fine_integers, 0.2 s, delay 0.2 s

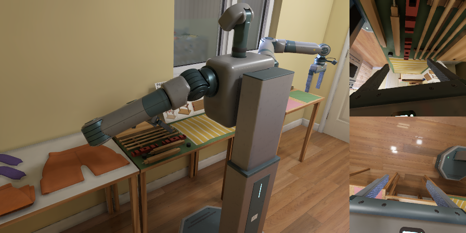R 84 -821 1068, 0 0 -100, 0 100 0, 128. L 420 166 908, 5 -71 -70, 98 18 -11, 128. Base. Camera -695 867 1622, 73 -52 -44, -57 -82 2
8385,-82131,106845,7,-31395,-28,12800,41975,16604,90818,15549,19487,-7677,12800,0,0,0

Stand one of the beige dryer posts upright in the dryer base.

8365,-82132,106841,4,-31411,-20,12800,37962,19362,87102,17245,17988,-7466,4791,-15,21,0
